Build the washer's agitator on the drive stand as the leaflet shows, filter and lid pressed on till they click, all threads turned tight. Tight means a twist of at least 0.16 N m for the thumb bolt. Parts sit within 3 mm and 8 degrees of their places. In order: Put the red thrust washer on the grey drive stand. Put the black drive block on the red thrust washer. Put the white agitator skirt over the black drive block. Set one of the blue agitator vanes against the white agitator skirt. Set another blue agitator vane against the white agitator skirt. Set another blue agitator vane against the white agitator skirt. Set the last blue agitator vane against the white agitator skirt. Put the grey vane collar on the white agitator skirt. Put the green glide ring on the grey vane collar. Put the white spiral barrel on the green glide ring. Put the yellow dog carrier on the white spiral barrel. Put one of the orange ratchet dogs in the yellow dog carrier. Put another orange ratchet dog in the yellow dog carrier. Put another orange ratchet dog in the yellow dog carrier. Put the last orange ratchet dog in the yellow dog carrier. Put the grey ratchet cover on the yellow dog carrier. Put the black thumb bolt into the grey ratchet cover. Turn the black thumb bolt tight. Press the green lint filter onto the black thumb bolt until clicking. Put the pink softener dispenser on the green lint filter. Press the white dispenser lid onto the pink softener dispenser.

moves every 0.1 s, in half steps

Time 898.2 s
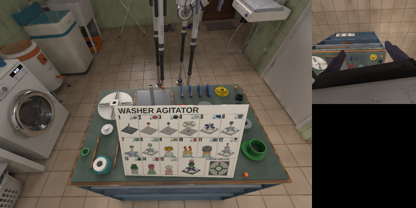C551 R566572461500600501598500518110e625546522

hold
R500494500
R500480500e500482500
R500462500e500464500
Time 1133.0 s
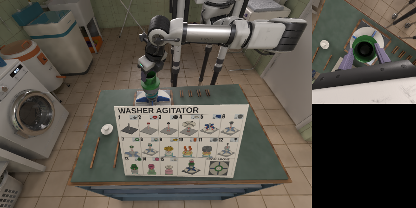C551 R487603375477594525571499570057e591554356

hold
hold
R500502500
R500506500
R500512500
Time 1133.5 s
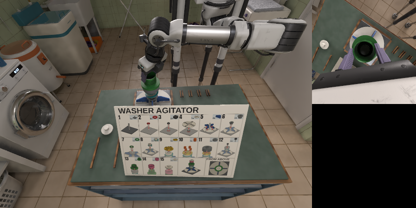C551 R487603375477594525571499570057e591554356

R500516500
R500520500
R500526500502502500500
R500528500
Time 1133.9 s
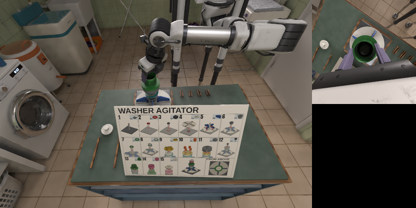C551 R487604375476594525571500570057e591555356

R500530500
hold
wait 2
R500526500
R500520500
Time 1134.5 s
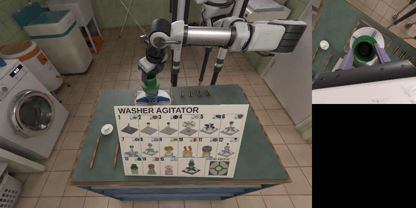C551 R487604375476594526572500570057e592555356

R500512500
R500504500
R500500500
R500496500
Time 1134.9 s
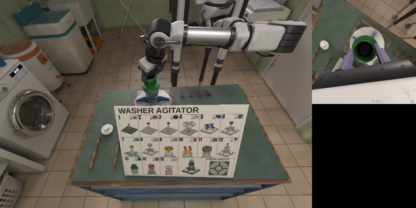C551 R487604375476594526572500570057e592555356

hold
hold
R500496500501500498512
hold
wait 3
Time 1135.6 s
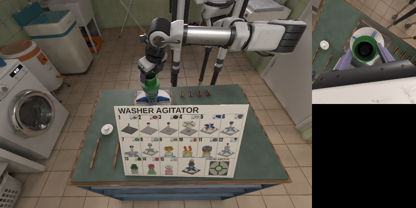C551 R487603375476594526572499570069e591555356

R500502500500500498500
R502496500
R503486497
R510474491500498500500
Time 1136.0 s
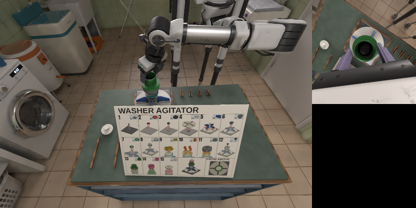C551 R488602375477594526572499570069e591554356

R519460483502494501500
R535460473503484503506
R551474463503472503500
R563504456503464505500
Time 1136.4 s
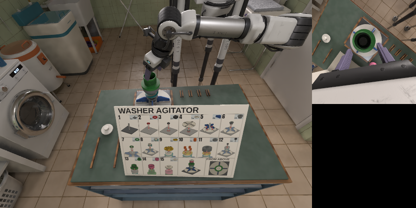C551 R494595370472593524564499577069e600552359

R569532454506462507500
R567554455506462507500
R564568458504464507500
R560576461501466506500
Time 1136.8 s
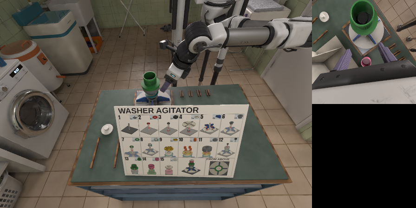C551 R507604361462591519541499591075e618559367

R557578463501470506500e568534541
R555580464501470506500
R555582464501470506500
R553582464501470506500
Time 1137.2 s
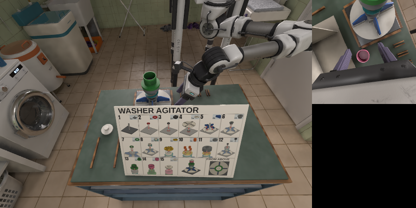C551 R517619355456589512523499597075e631567375

R549578465499472506500
R540566472499476504500
R530548480499482502500
R518528487500488502500
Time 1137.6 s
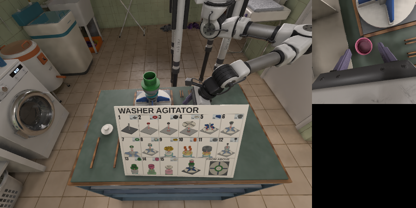C551 R527634348450587503504499600075e639574382

hold
hold
R500500500
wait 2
R496506501
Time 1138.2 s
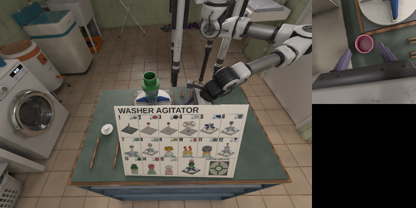C551 R528636347450587502502499600075e639575383

R492514500
R484528500
R480536501498500499500
R480536501
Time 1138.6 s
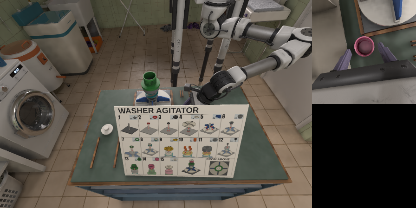C551 R525641348450587501502499600075e637576380

R484530500
R489520498
R494512499
R496504501
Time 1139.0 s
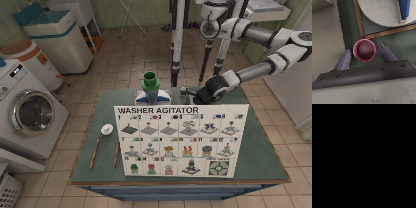C551 R523645348450587501502500600075e635578378

hold
hold
R500500500500500500460
R500500500500500500460
R500500500500500500460
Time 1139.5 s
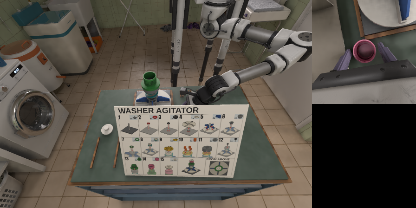C551 R522645348450587501502500600070e635578378

hold
R500500500500500500460
R500500500500500500490
R500500500500500500490
R500500500500500500490
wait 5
R500492500
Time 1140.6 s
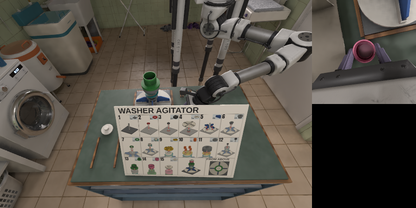C551 R522645348450587501502500600058e635578378

R500484500
R500468500
R499456502
R491438506
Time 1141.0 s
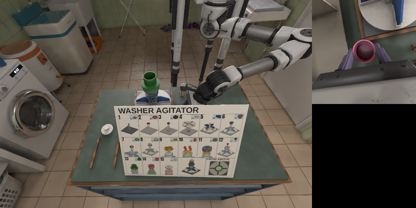C551 R522639348450587501501500600058e635575378

R484428512
R474416519
R469408524
R463404527500502502500
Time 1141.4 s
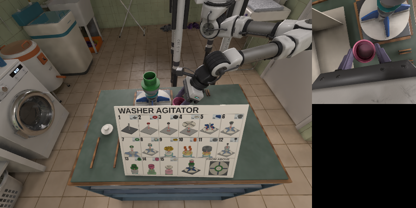C551 R517621352451587501501500600058e633566377

R462404528
R458406531502504500500
R456410531502504500500
R451414535500506500500
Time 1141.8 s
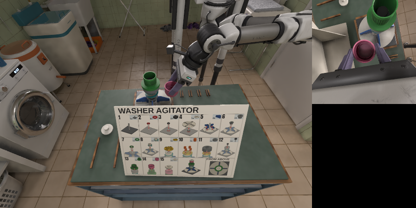C551 R509602358451587502504499600058e627556374

R448418539500508502500
R441428545500512500500
R434442551500516500500
R431468554500522500500
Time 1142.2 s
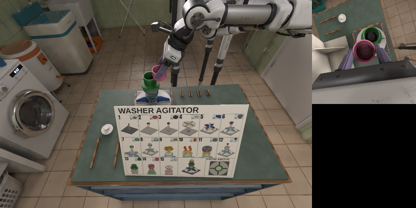C551 R496588367452587507513500599058e616548369

R434494551500526502500
R450510541500522502500
R467516527500516500500
R484510512500508500500
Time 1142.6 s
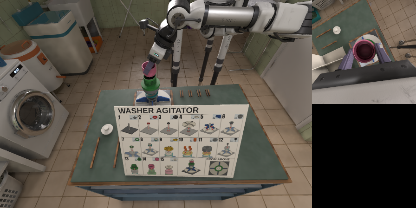C551 R487590374453587514527500596058e605548364

R495504503
hold
hold
hold
R500504502
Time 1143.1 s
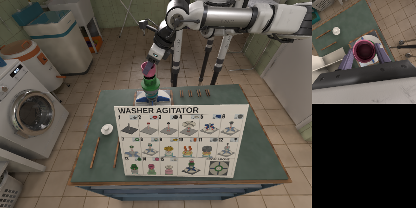C551 R487590374453587514527500596058e604548363

R500508502
R500514500
R500518500
R500520500
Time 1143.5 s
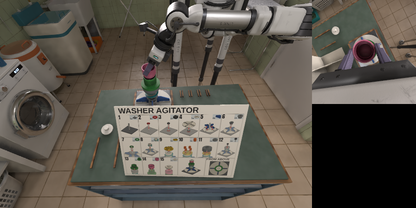C551 R487592375453587514527500596058e605549363

R500520500
R500516500
R500510500
R500504500
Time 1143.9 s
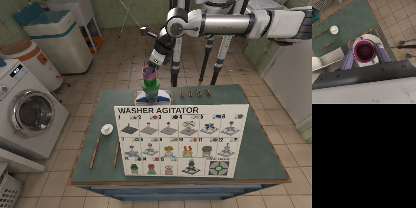C551 R487596375453587514527500596058e605550362

hold
hold
R500500500500500500512
hold
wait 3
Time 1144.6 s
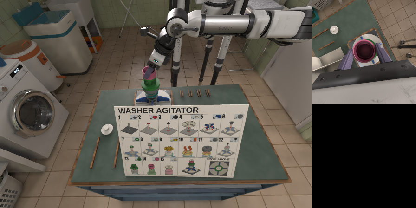C551 R487596375453587514527500596067e605550362

hold
R502496500
R508488498
R509474494
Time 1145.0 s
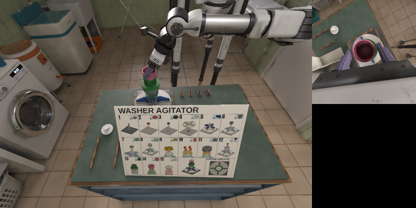C551 R487596375453587514527500596070e605550363

R506460490
R486456483502498500468
R455464476
R427482471500496498500e425500471
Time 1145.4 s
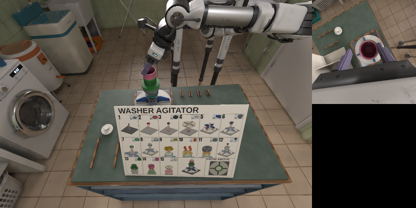C551 R485587371453587514526499596070e602547362

R411504466500494498500e409516465
R406526461500490498500e408518469
R408540459498488500500
R414552459498486499500
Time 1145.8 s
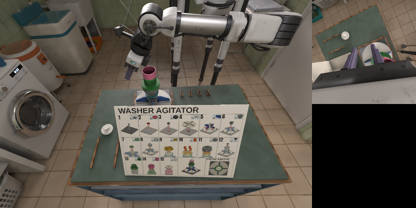C551 R466591364454588511521499598038e583550356

R422562459498484499500
R428570458498482499500
R432576457500480498500
R438580456500478498500
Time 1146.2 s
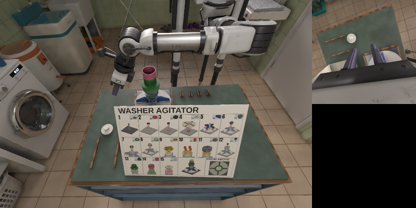C551 R453603356454589506511499599038e568553354

R444586456500478498500
R450588455498476499500
R454590454497474497500
R460592454499474496500
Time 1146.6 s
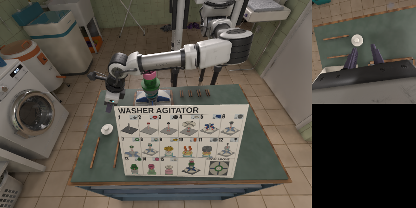C551 R440622346456590498493499600038e556560353

R467590457499474496500
R476578463500476498500
R485556473500482498500
R492532483500490500500
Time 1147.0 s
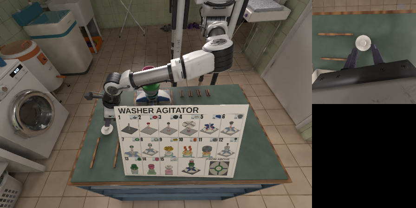C551 R435637340459591492479499598038e547567354

R496514493500496500500
hold
hold
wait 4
R502500501
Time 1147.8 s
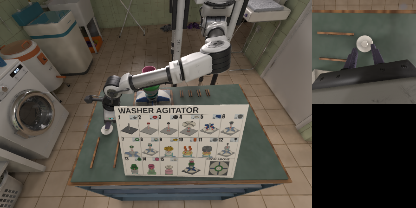C551 R434639338460591490476499597038e546567354

hold
hold
hold
R496506499
